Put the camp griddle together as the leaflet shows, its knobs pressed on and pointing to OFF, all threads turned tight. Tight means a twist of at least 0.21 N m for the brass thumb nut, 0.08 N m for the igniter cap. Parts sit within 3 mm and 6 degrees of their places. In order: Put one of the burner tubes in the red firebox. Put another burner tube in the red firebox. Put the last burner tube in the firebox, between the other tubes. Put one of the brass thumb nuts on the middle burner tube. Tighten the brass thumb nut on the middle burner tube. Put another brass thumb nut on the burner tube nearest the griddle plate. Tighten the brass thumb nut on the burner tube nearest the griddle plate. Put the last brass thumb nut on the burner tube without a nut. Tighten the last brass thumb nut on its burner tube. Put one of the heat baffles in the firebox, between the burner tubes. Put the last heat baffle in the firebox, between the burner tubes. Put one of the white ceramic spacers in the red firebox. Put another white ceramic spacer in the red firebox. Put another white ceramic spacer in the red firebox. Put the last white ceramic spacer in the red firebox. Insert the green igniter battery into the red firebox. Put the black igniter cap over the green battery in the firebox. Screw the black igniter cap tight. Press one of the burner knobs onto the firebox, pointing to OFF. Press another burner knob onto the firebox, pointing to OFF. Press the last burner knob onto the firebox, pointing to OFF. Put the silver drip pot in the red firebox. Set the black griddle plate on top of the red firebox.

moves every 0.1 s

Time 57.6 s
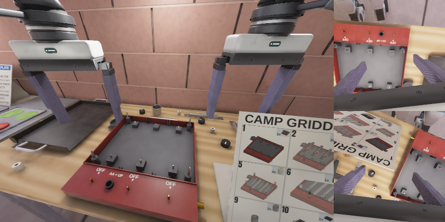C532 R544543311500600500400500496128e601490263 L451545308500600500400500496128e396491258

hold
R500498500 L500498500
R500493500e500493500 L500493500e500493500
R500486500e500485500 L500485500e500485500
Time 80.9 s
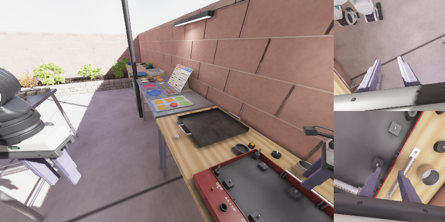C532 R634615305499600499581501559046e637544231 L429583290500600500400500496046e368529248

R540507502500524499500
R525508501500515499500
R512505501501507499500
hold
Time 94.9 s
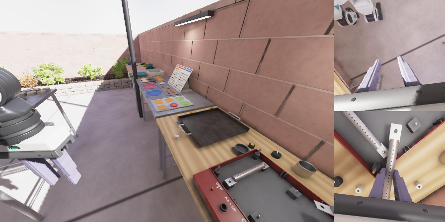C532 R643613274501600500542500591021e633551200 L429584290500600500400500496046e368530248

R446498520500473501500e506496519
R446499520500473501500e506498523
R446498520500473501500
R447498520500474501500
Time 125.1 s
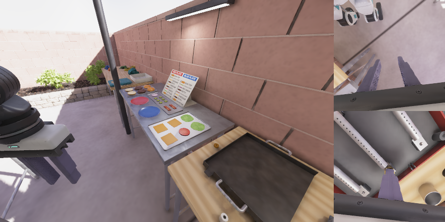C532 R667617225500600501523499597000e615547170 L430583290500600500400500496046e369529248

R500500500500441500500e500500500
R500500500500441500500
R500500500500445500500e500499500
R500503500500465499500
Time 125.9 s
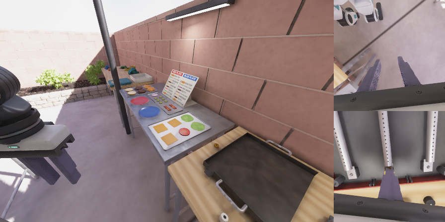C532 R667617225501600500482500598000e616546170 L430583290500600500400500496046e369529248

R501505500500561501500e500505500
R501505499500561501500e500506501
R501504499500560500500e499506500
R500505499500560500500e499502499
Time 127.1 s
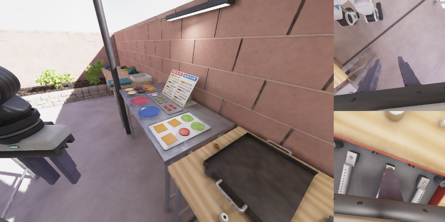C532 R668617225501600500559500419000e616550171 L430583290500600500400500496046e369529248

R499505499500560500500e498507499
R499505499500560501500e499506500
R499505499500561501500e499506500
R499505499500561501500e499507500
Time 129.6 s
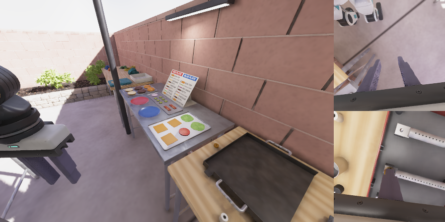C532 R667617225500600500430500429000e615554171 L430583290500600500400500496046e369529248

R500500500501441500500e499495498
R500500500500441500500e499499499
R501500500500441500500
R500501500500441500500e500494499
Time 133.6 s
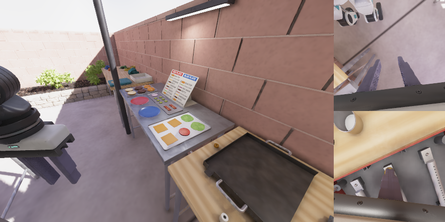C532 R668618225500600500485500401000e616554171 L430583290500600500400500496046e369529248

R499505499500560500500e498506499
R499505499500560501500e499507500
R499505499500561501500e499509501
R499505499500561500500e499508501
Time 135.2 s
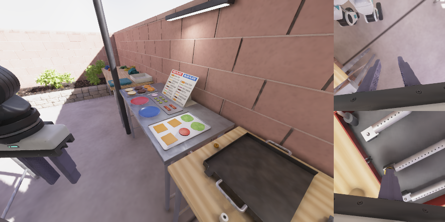C532 R667617225500600500400500499000e615558172 L430583290500600500400500496046e369529248

R500501500500441500500e500493498
R500500500500441500500
R500500500500441500500e500495499
R500500500500441500500
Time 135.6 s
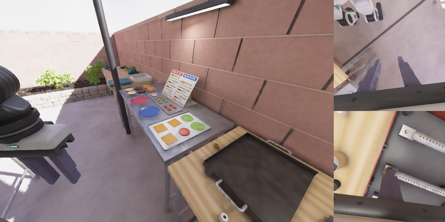C532 R667617225500600500438500421000e615555171 L430583290500600500400500496046e369529248

R500500500500441500500e499496498
R500500500500441500500
R500500500501441500500e499495498
R500500500501441500500e499498499
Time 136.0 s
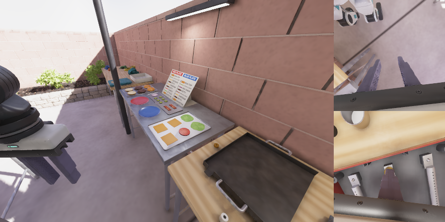C532 R667617225500600500523500403000e615552171 L430582290500600500400500496046e369529248

R500500500500441500500
R500500500500441500500e500494499
R500500500500441500500e500496499
R500500500500441500500e500499500
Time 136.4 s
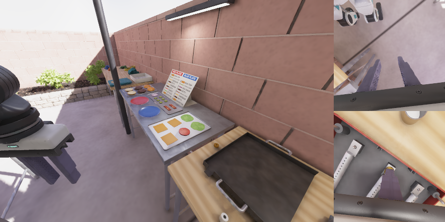C532 R667617225500600500590500457000e615550171 L430582290500600500400500496046e369529248

R500500500500440500500
R500501500500440500500e500497500
R500501500500441500500
R500500500500441500500e500498500
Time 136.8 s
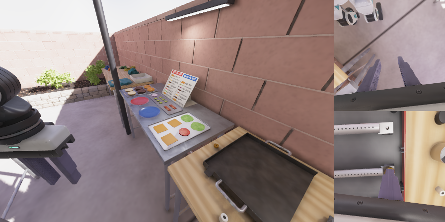C532 R667618225500600500590500544000e615550171 L430583290500600500400500496046e369529248

R500499500500441500500
R500500500500441500500e500496499
R500500500500441500500e500500500
R500499500500441500500
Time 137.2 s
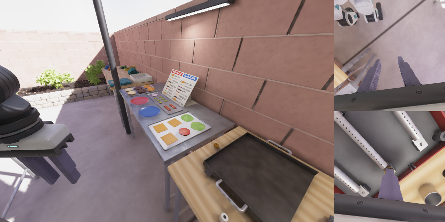C532 R667617225500600500522500598000e615549170 L430583290500600500400500496046e369530248

R500500499500441500500e500497500
R500501500500441500500
R500500501500445500500e500500500
R500503500500466500500
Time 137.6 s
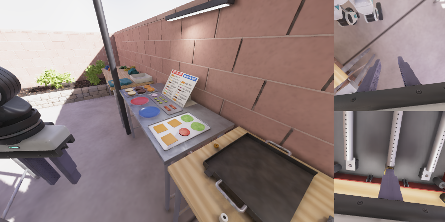C532 R667618225500600500444500583000e615548170 L430583290500600500400500496046e369529248

R500506500500492500500
R500504500500523500500
R500504499500548500500e500502500
R500505499500558500500e500503500
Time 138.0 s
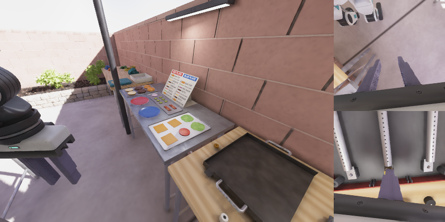C532 R667618225500600500483500598000e616548170 L430583290500600500400500496046e369529248

R500505499500560501500e500504500
R500505499500561501500e500506501
R500504499500561500500e499507500
R500504499500560500500e499503499
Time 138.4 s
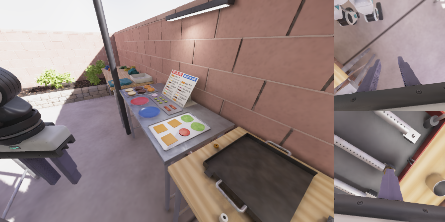C532 R667618225500600500566499575000e616550171 L430583290500600500400500496046e369529248

R500505499500560500500e500504500
R500505499500561501500e500504500
R500505499500561501500e499506500
R500505499500560500500e499506500
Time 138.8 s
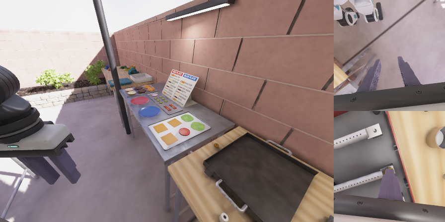C532 R667618225500600500600500496000e616551171 L430583290500600500400500496046e369530248

R500504499500560500500e498506499
R500504499500561500500e499507500
R500505499500561500500e499506500
R499505499500560500500e499506500
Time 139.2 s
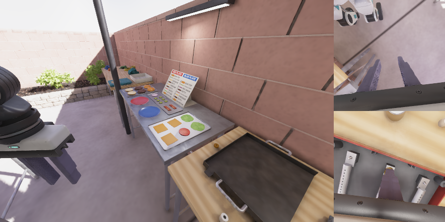C532 R668618225501600500559500419000e616553171 L430583290500600500400500496046e369529248

R499505499500560501500e499506500
R499505499500561501500e499506500
R499505499500561500500e498506499
R499505499500560500500e498509500
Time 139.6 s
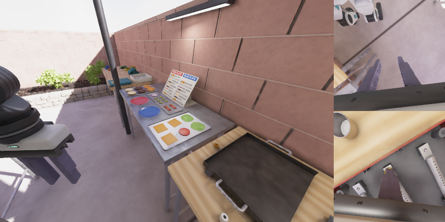C532 R668618225501600500474500403000e615555171 L430583290500600500400500496046e369529248

R499505499500560501500e499509501
R499505500500561501500e499509501
R499505500500561500500e499508501
R500505500500560500500e499496498
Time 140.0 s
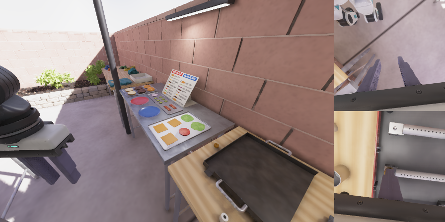C532 R667618225501600500408501460000e615558172 L430583290500600500400500496046e369529248

R500505500500560501500e500495499
R500505500500561501500e500503501
R501505501500557500500e499505500
R500505500500536500500e499505500
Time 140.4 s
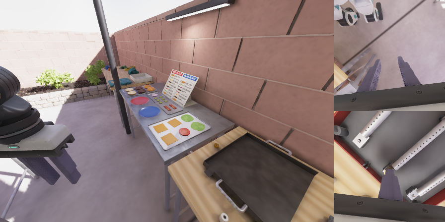C532 R667618225500600500408500540000e615557172 L430583290500600500400500496046e369529248

hold
R501505500500503500500
hold
R501504500
R501502500
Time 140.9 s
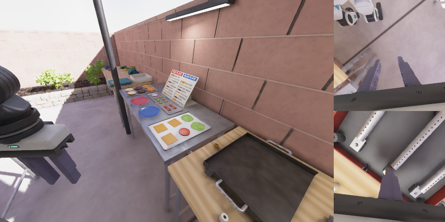C532 R667618225500600500410500544000e615558172 L430583290500600500400500496046e369529248

R501499500500497500500
R501498500500476500500
R500499501500454500500e500495499
R500500500500445500500
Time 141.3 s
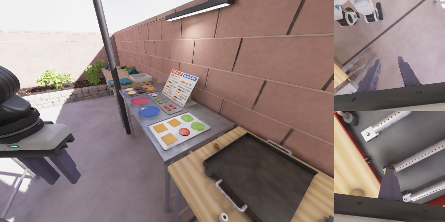C532 R667618225500600500400500500000e615556171 L430583290500600500400500496046e369529248

R500500500500443500500e499496498
R500500500500442500500
R500500500500442500500e500495499
R500500500500442500500
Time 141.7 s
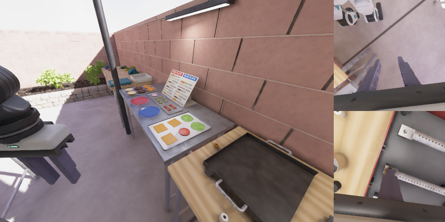C532 R667617225500600500436500423000e615553171 L430583290500600500400500496046e369529248

R500500500501442500500e499495498
R500500500501442500500
R500500500500442499500e500498500
R500500500500442499500
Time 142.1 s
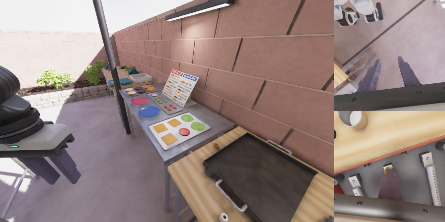C532 R667618225500600500519500402000e615552171 L430583290500600500400500496046e369529248

R500501500500442500500e500498500
R500500500500442500500
R500500501500442500500e501496500
R500500500500442500500
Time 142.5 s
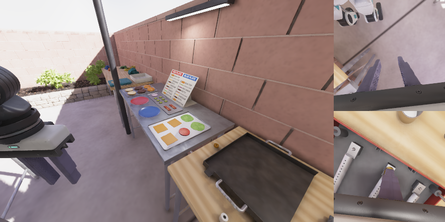C532 R667617225500600500588500452000e615549170 L430582290500600500400500496046e369529248

R500500500500446500500e500499500
R500503500500466500500
R500506500500490500500
R500504500500513500500
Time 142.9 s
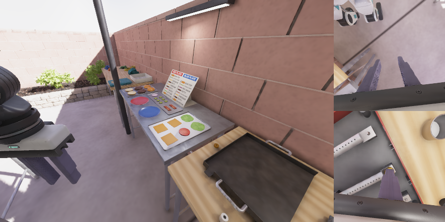C532 R667618225500600500599500487000e616549171 L430583290500600500400500496046e369529248

R500505500500528500500
R500505500500533500500e499506500
R500505501500532500500
R501505501501521500500
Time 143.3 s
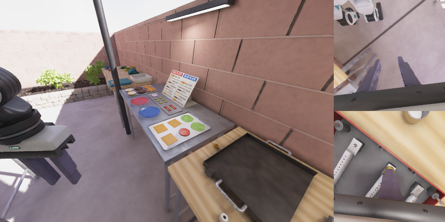C532 R667619225500600500584500446000e616551171 L430583290500600500400500496046e369529248

hold
R501505501500502500500
hold
R501504501500501500537
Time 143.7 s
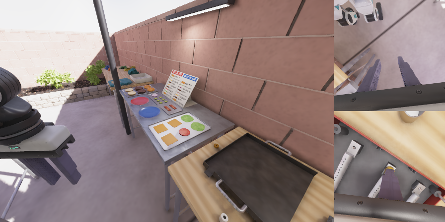C532 R667619225500600500583500444000e616550171 L430583290500600500400500496046e369529248

R501501501
R501498501
hold
hold
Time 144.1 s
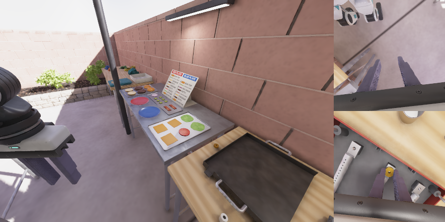C532 R667618225500600500583500444032e615550171 L430583290500600500400500496046e369529248

R500503500
R501508500
R501508500
R500505500
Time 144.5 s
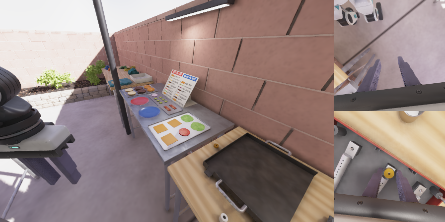C532 R667621225500600500583500444037e615551171 L430583290500600500400500496046e368529248

hold
R500501500
R500501500500500500463
hold
hold
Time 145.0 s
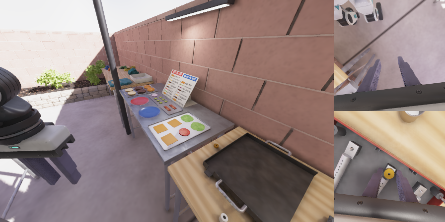C532 R667621225500600500583500444037e615551171 L430583290500600500400500496046e369529248

hold
hold
hold
hold
hold
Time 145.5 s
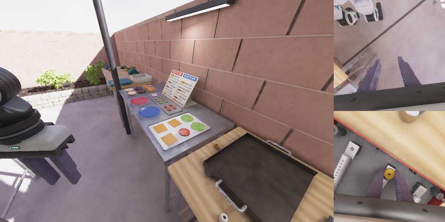C532 R667621225500600500583500444027e615551171 L430583290500600500400500496046e369529248

R500500500500507500500
R500500500500515500500e500503500
R500500500500518500500
R500500500500518500500
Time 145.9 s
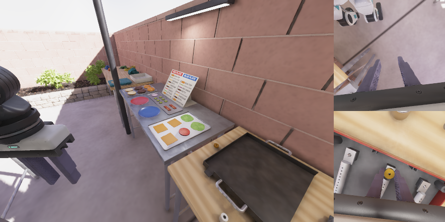C532 R667621225500600500571500429027e615551171 L430583290500600500400500496046e369529248

R500500500500514500500
R500500500500496500500
R500500500500491500500
hold
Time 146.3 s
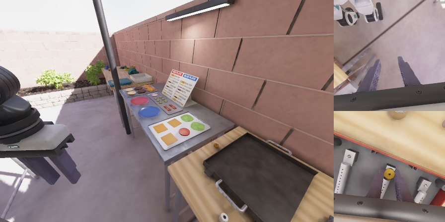C532 R667621225500600500570500429027e615550171 L430583290500600500400500496046e369529248

hold
hold
R500500500500507500500
R500500500500514500500e500503500
R500500500500512500500
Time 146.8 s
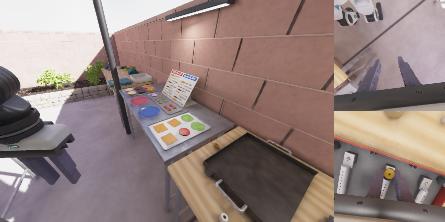C532 R667620225500600500564500423027e615550171 L430582290500600500400500496046e369529248

R500500500500506500500
hold
hold
R500500500500501500510
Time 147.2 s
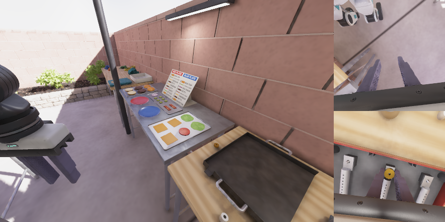C532 R667620225500600500560500420027e615550171 L430582290500600500400500496046e369529248

hold
hold
hold
R500499500500500500509
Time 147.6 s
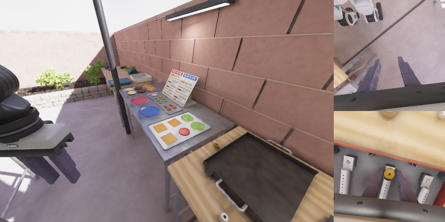C532 R667620225500600500560500420046e615550171 L430582290500600500400500496046e369529248

R500491501
R498484503
R490486513500498500500
R481492525500495500500e505502506
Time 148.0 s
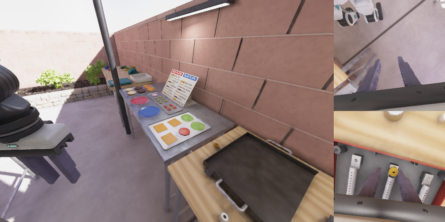C532 R664615229500600500562500421046e616548171 L430582290500600500400500496046e369529248

R473496537500493500500
R468498544500492500500
R466499546500491500500e517501521
R466500547500491501500
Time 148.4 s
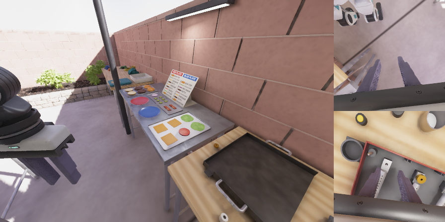C532 R650614248501600500571499430046e621549177 L430583290500600500400500496046e369529248

R466501547500491501500
R466501547500490500500e521497534
R467500547501490500500e520499538
R467500548501490501500e519499541
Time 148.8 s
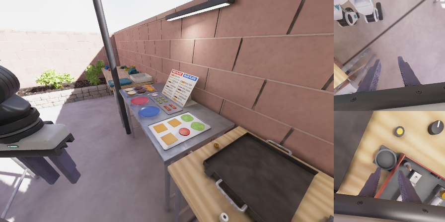C532 R635614269501600500581499441046e630548192 L430582290500600500400500496046e369529248

R467500548500490501500e518497546
R467500548500490500500
R467501547501490500500
R467501547501489501500
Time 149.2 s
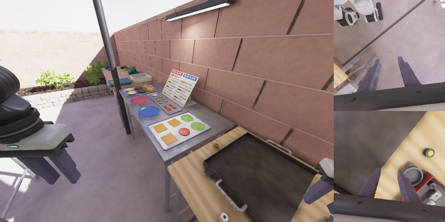C532 R620615290501600499589499454046e637546214 L430582290500600500400500496046e369529248

R468501548501489501500
R467501548501490500500
R467500548500490500500
R467500548500489500500e488494556
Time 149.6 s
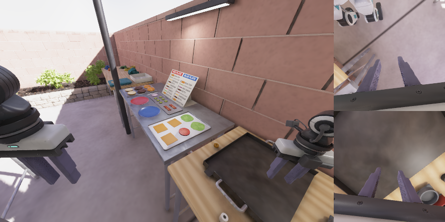C532 R606615311500600499595499469046e636543240 L430583290500600500400500496046e369529248

R467501547501489500500e484493553
R467500547501490500500e480493552
R467500548501491500500
R466501548501491500500
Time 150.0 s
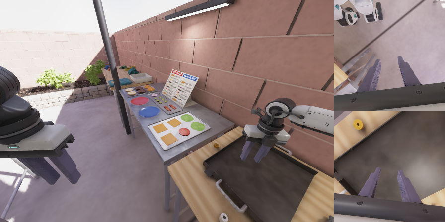C532 R591616332501600499599499484046e627541264 L430583290500600500400500496046e369529248

R466501547501491501500
R466501547501491501500
R467503546501491500500
R468504544501491500500
